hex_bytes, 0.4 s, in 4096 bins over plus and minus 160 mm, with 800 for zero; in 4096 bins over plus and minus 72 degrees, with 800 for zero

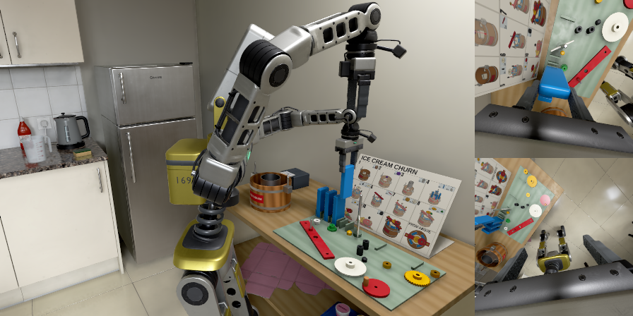R 292 137 824, 0 100 0, -12 0 -99, 110. L 425 441 1238, 0 100 0, -82 0 -57, 54. Base. Camera 712, -1 30 95, 100 2 0

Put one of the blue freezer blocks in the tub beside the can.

80080080080080080000045A85B6E38068046CE98C800800800
